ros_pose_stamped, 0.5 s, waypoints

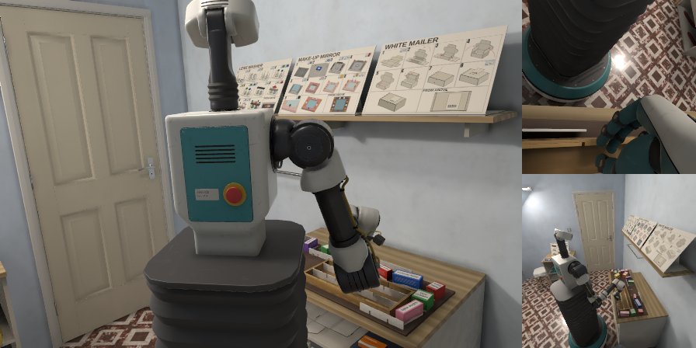R 337 -313 79, 13 -34 -93, -32 87 -37, 6, tips 15 37 124, 24 57 125, 6 58 125, -10 40 66, -21 39 59. Base. Camera -791 -233 699, 96 19 -21, 19 -98 -6
pose: {position: {x: 0.3371, y: -0.3127, z: 0.0791}, orientation: {x: -0.173, y: 0.967, z: -0.183, w: 0.035}}
gripper: {position: 0.0057}
thumb: {thumb_x: 0.0150, thumb_y: 0.0366, thumb_z: 0.1239}
index: {index_x: 0.0236, index_y: 0.0571, index_z: 0.1251}
middle: {middle_x: 0.0064, middle_y: 0.0576, middle_z: 0.1254}
ring: {ring_x: -0.0099, ring_y: 0.0401, ring_z: 0.0657}
little: {little_x: -0.0212, little_y: 0.0390, little_z: 0.0592}
base: {forward: 0.0000, left: 0.0000, turn_left: 0.000}

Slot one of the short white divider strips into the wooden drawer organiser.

pose: {position: {x: 0.2559, y: -0.3602, z: 0.0679}, orientation: {x: -0.396, y: 0.846, z: -0.323, w: 0.150}}
thumb: {thumb_x: 0.0151, thumb_y: 0.0371, thumb_z: 0.1240}
index: {index_x: 0.0241, index_y: 0.0565, index_z: 0.1252}
middle: {middle_x: 0.0063, middle_y: 0.0575, middle_z: 0.1251}
ring: {ring_x: -0.0100, ring_y: 0.0400, ring_z: 0.0657}
little: {little_x: -0.0208, little_y: 0.0390, little_z: 0.0598}
base: {forward: 0.0002, left: 0.0000, turn_left: 0.000}
